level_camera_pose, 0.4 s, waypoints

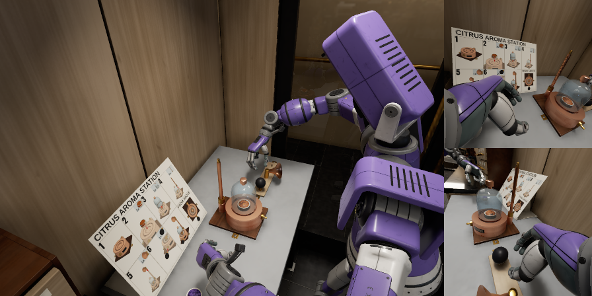R 134 780 1008, 14 93 -34, -93 1 -36, 37, tips 15 21 124, 23 73 125, 6 73 125, -10 40 66. L -42 735 529, 36 70 62, 87 0 -50, 44, tips 15 -17 124, 24 -76 125, 6 -76 125, -10 -40 66. Base. Camera 1749, -3 55 83, 100 5 0
R534695502514593466407501464037t500500500i500500500m500500500r500500500 L490684382536570562587500450044t500500500i500500500m500500500r500500500 B500500500

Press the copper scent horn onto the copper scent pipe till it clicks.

R543699510516595474415500448037m500499499 L489684382536570561587500450044m500501500r500500499
